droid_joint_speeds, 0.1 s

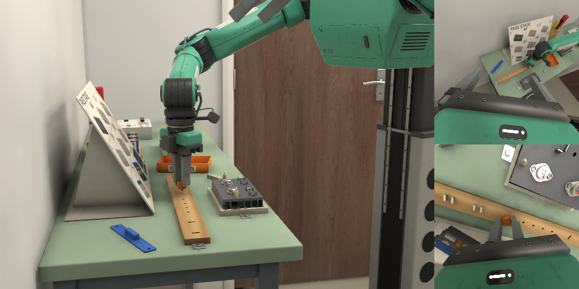R joints 64 17 -87 78 -113 80 -131, 605 -33 48, -1 0 -100, -24 97 0, 21. L joints 44 55 -17 108 -90 79 -18, 613 310 422, 45 -61 -65, -80 -60 0, 110. Torso joints 801. Base. Camera 1067 1077 388, -44 -87 -21, -89 45 -1

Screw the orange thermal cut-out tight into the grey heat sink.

[0.08, -0.02, -0.07, 0.38, 0.02, 0.13, -0.12, 0.84, 0.00, 0.00, 0.00, 0.00, 0.00, 0.00, 0.00, 0.00, 0.000, 0.000, 0.000, 0.00]
